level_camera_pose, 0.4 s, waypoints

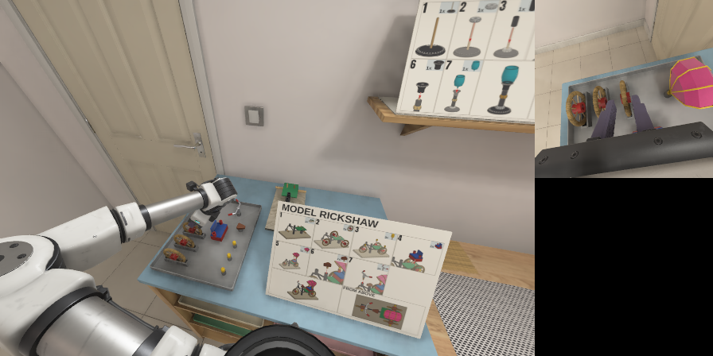R -264 520 415, -61 77 15, 24 0 97, 27. Base. Head 9 38. Camera 626, 0 62 79, 100 0 0
R434630354439577515524500597027 B500500500 E500500

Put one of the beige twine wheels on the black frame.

R429637355439578515523499597027
